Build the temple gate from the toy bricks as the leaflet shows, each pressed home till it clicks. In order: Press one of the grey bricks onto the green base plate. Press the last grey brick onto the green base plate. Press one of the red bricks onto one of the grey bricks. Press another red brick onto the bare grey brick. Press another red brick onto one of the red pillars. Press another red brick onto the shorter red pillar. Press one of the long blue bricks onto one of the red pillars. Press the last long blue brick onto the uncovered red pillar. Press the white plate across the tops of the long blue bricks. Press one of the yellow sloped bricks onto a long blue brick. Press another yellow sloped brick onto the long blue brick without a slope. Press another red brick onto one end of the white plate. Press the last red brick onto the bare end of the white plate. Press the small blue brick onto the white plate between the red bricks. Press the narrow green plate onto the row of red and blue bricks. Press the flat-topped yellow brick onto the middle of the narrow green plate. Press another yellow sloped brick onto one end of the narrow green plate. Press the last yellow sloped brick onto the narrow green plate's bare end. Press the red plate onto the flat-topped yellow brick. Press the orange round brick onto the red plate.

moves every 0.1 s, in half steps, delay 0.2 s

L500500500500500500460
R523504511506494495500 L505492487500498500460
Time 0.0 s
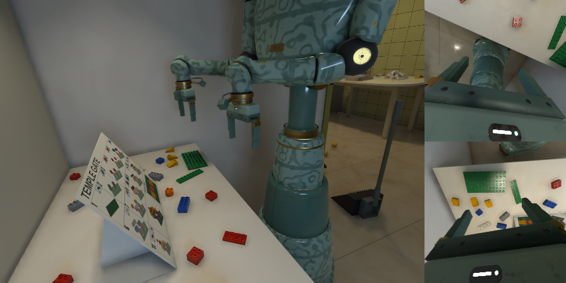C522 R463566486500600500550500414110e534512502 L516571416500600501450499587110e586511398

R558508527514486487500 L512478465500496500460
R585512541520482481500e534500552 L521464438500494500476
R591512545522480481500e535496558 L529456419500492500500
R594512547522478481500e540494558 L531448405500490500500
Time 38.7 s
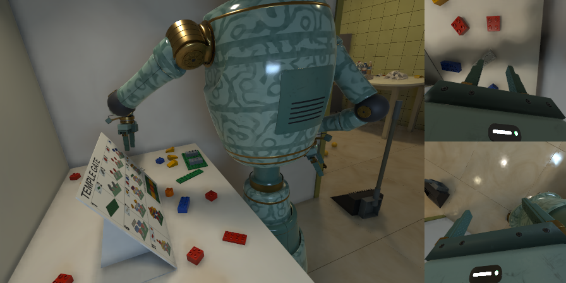C522 R613634471541589483456503410110e622553424 L384603497493599489504512599051e415535437

L425536474512476516500
L451540482510484511500
L474538493505490506500
L492524497
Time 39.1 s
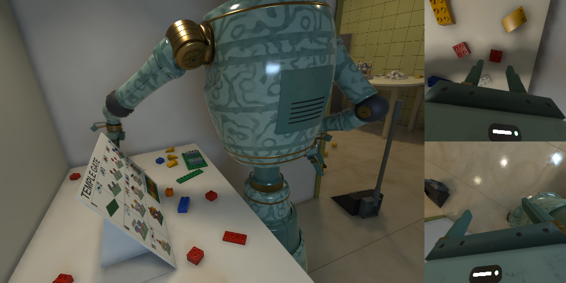C522 R613634471541589483456503410110e622553424 L367611491483598495482502598051e415536435

L498506501502500504500
hold
hold
L501512502
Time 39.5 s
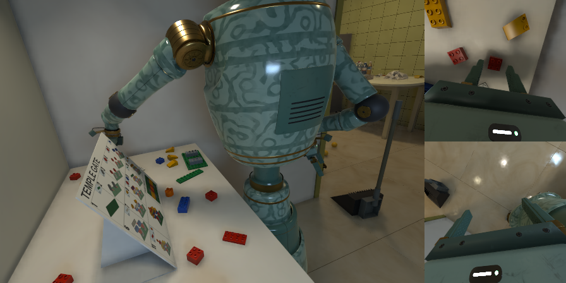C522 R613634471541589483456503410110e622553424 L366614490481598496480500598051e416537436

L501524502499502498500
L503534501
L500536500
L502530499
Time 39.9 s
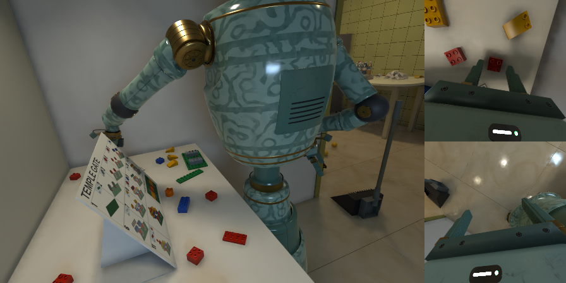C522 R613634471541589483456503410110e622553424 L366618491481598496481500598051e418538439

L500520500
L500510500
hold
hold
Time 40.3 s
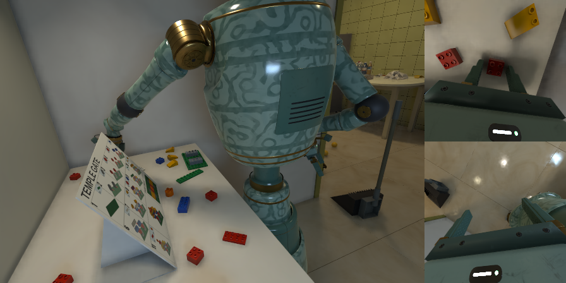C522 R613634471541589483456503410110e622553424 L366623491481598496481500598051e420539444

L500498500501500502460
L500498500500500500460
L500500500500500500464
hold
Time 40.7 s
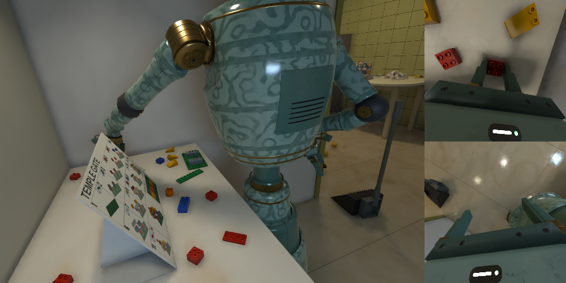C522 R613634471541589483456503410110e622553424 L366623491481598496481500598031e420539443

L502496499
L502474499
L504448503500502500500
L522434523500510500500
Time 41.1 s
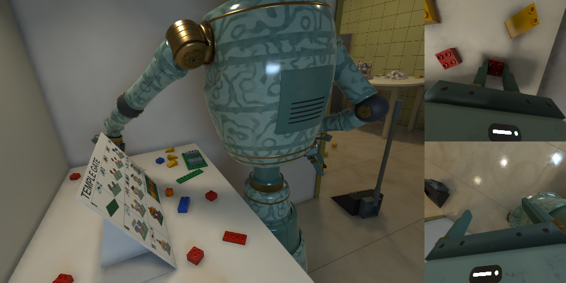C522 R613634471541589483456503410110e622553424 L366621491481598496481500598031e419539441

L543434548502520499500
L564444567499530498500
L573456576499536498500
L578468573499538498500
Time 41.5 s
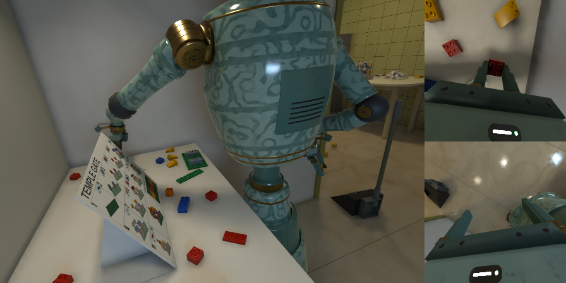C522 R613634471541589483456503410110e622553424 L374608499481598499494500600031e416537436

L579474566500540500500
L581480556500540500500
L579484548500540500500e509502513
L581488543501540497500
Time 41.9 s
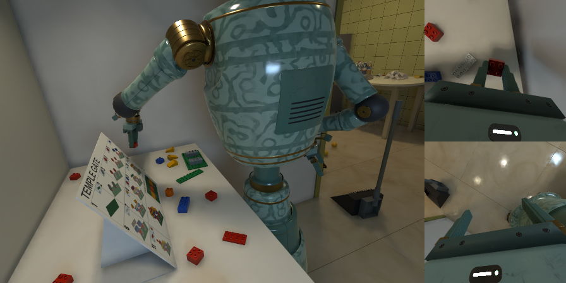C522 R613634471541589483456503410110e622553424 L390602513481598504522500598031e418538441

L583490537499540498500
L584494530500538500500
L587496527500540500500
L588498521499540498500
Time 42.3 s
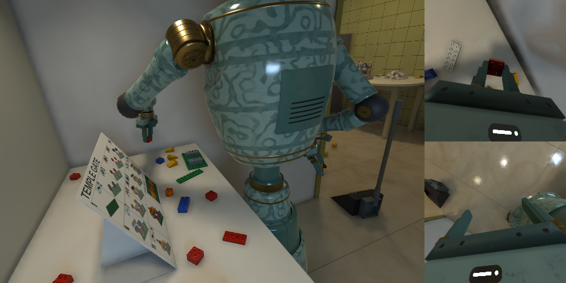C522 R613634471541589483456503410110e622553424 L407600521483598510549500587031e421540443

L589500514499540498500
L592500506502540499500
L594502496502540499500
L597506484500540500500
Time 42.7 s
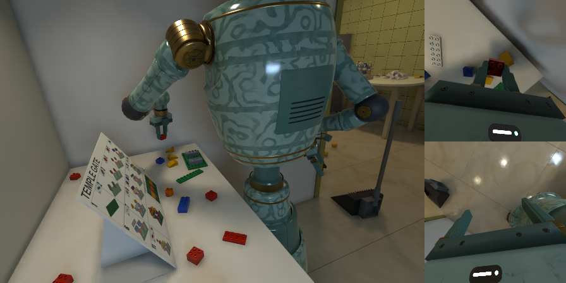C522 R613634471541589483456503410110e622553424 L423600524486598513569500572031e423542444

L597510470499538498500
L598514459499538498500
L595520449499538498500
L582530453500532500500
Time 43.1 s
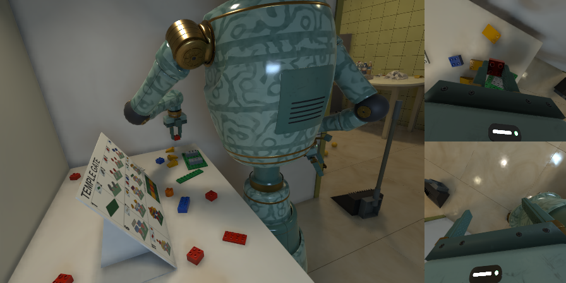C522 R613634471541589483456503410110e622553424 L446602518492598518589499547031e425547440

L564540462500524500500
L539546479500514500500
L515542490
L503526496
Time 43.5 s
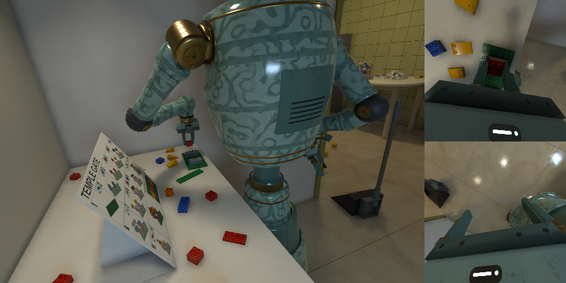C522 R613634471541589483456503410110e622553424 L460609510494598519595500530031e428551436

L500508500
hold
hold
hold
hold
